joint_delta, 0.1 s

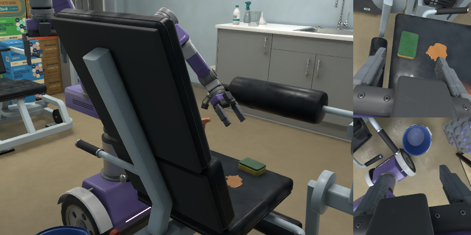R joints 12 -10 -24 97 -20 80 -11, 247 -472 1042, 1 0 -100, -40 -92 0, 94. L joints -44 73 -63 121 -32 -49 58, 551 161 749, 73 -10 -68, -9 -100 5, 90. Torso joints 106. Camera 1269 -1046 1257, -61 71 -34, 76 66 2

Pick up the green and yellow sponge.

R500500500501500499500500 L543529517374470570535503
